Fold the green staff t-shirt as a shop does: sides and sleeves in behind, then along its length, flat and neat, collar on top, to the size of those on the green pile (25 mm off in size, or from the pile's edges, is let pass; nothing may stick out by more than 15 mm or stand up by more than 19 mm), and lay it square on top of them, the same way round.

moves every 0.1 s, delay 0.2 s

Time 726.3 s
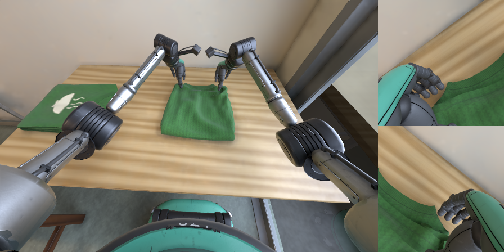C555 R535598385491599493501507600057t515511625i521583625m504583625r488584622l473586609e570569287 L492598388508599492492492401058t515489624i521417625m504417626r488417622l473414610e442564296 E503546

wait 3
R500500499
hold
R501501499
hold
hold
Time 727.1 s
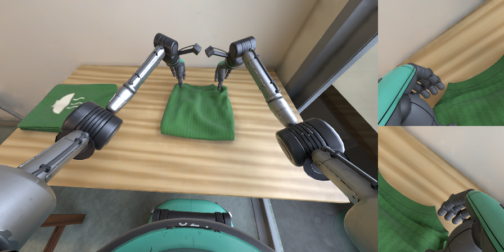C555 R535598384491599493501507600057t515511625i521583625m504583625r488584622l473586609e570569287 L492597388509599492492493401058t515489624i521417625m504417626r488417622l473414610e442564296 E503546

hold
R503493498500499500500 L497493498
R506486496500498499500 L493486496500502501500
R509481494500497499500 L490481494499503501500
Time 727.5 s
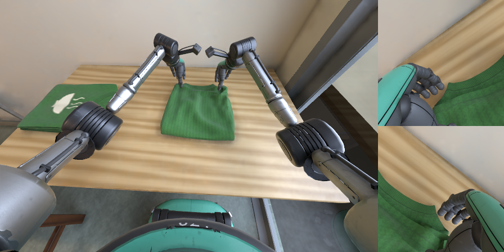C555 R536597384491599493501507600057t515511625i521583625m504583625r488584622l473586609e570569286 L492597388509599492492492401057t515489624i521417625m504417626r488417622l473414610e441564296 E503546

R511480492499497499500 L488479492499504501500
R513480491499496499500 L485480491499504501500
R515481490499495499500 L483482490499505501500
R517484487498494499500 L481484488499506501500
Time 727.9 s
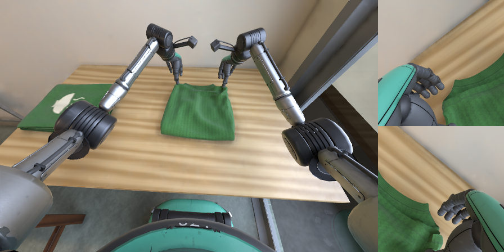C555 R540590381493599492496508600057t515511625i521583625m504583625r488584622l473586609e574568286 L487589385507599491487492401057t515489624i521417625m504417626r488417622l473414610e437564296 E503546

R518486486498494499500 L480485487499506502500e479499497
R519487484499494499500 L479487485499507502500e478499496
R520487483499493499500 L477487484499507501500
R521486482499492498500 L475487483499508501500
